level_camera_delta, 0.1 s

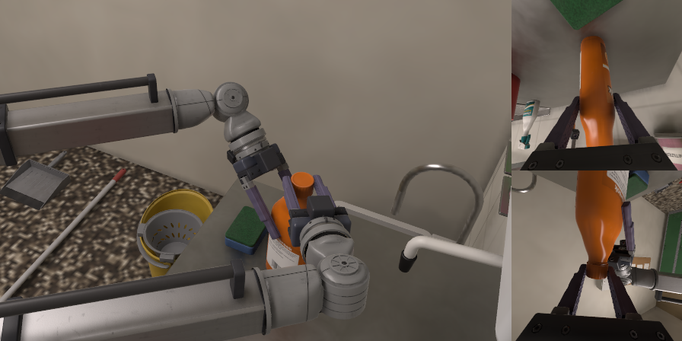R 104 548 597, -11 20 97, -99 1 -11, 38. L 94 657 611, 48 66 -58, 77 0 64, 60. Camera 793, 3 66 75, 100 -5 0

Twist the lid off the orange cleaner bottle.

R501501500500488501462 L500499499500500500490
